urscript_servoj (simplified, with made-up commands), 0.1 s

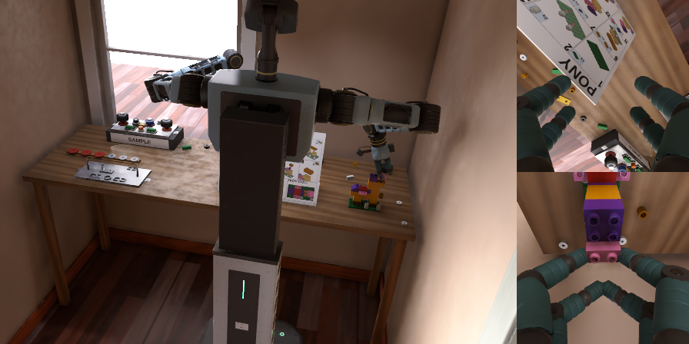R joints 69 77 -99 107 57 -75 40, 400 -444 966, 2 -35 -94, 100 2 2, 24, tips 19 -20 129, 19 21 130, -19 5 125, -19 -5 125. L joints 63 49 -58 111 77 -105 16, 448 199 1127, 1 0 -100, -78 63 -1, 62, tips 18 39 131, 19 -39 131, -19 -38 131, -19 38 131. Torso joints 862. Base. Camera -1312 -224 1904, 85 14 -50, 19 -98 5
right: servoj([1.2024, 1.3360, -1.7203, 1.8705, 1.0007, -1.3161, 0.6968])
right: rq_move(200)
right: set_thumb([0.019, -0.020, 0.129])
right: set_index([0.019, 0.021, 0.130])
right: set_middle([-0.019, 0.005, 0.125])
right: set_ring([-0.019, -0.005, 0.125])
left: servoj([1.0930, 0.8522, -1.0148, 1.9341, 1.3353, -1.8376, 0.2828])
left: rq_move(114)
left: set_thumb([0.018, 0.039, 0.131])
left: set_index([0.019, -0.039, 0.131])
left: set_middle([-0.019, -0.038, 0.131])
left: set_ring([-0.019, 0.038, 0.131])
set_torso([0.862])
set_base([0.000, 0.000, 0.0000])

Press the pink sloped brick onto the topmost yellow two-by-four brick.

right: servoj([1.1901, 1.3239, -1.7254, 1.8559, 0.9931, -1.3016, 0.7036])
right: rq_move(233)
right: set_thumb([0.018, 0.009, 0.115])
right: set_index([0.021, -0.025, 0.096])
right: set_middle([-0.019, -0.022, 0.105])
right: set_ring([-0.019, 0.022, 0.106])
left: rq_move(115)
